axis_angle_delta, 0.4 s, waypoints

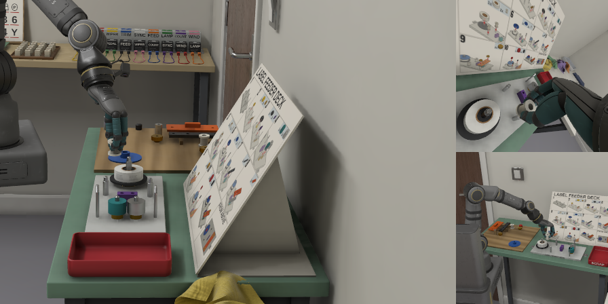R 270 -354 110, 0 0 -100, 17 -98 0, 11, tips 12 25 104, 20 49 106, 5 48 105. Base. Camera -42 -1750 541, 35 89 -29, 93 -35 5

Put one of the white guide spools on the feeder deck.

position: -2.1 -1.6 -3.2; rotation: -0.30 0.90 -0.31 0.5; gripper: 0.0; thumb: 0.1 1.0 -0.3; index: -0.1 -0.7 -0.2; middle: 0.0 -0.3 -0.2
base: 0.0 0.0 0.0
